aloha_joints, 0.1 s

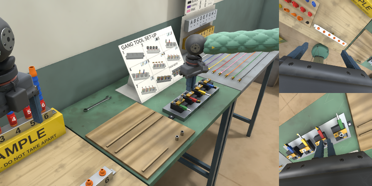R joints 52 101 -59 111 -85 82 -137, 522 -722 973, -1 1 -100, 53 85 0, 12. L joints 107 28 -88 98 -74 98 -109, 743 5 1207, 0 0 -100, 0 -100 0, 110. Torso joints 642. Camera 350 268 1559, 33 -78 -53, -92 -40 0
[1.874, 0.493, -1.532, 1.710, -1.284, 1.707, -1.898, 1.00, 0.910, 1.770, -1.022, 1.938, -1.492, 1.432, -2.383, 0.11, 0.642]

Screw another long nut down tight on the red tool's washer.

[1.874, 0.494, -1.532, 1.710, -1.284, 1.708, -1.898, 1.00, 0.900, 1.775, -1.030, 1.894, -1.495, 1.414, -2.604, 0.08, 0.642]
